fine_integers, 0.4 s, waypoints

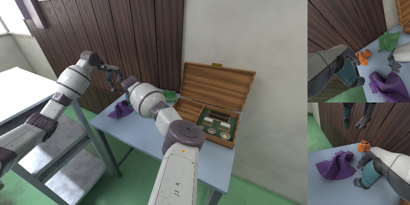R 803 378 943, -7 10 -99, 85 53 -1, 40, tips 21 28 153, 30 88 154, 6 89 154. L 854 536 1049, 1 0 -100, -100 1 -1, 49, tips 22 -23 153, 30 -93 154, 6 -93 155. Base. Camera 239 -205 1554, 65 45 -61, 52 -85 -8
80344,37827,94278,-14631,-26494,-864,3975,2130,2820,15299,2967,8796,15445,551,8875,15396,85390,53598,104853,-22087,22276,-99,4922,2190,-2317,15295,2951,-9264,15443,579,-9295,15450,0,0,0

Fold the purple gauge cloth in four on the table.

82171,42741,90200,-14608,-27673,-84,3974,2152,2835,15308,2965,8815,15442,548,8851,15399,85368,53607,104792,-22089,22288,-113,4905,2185,-2327,15295,2948,-9243,15439,582,-9300,15446,-16,-7,1
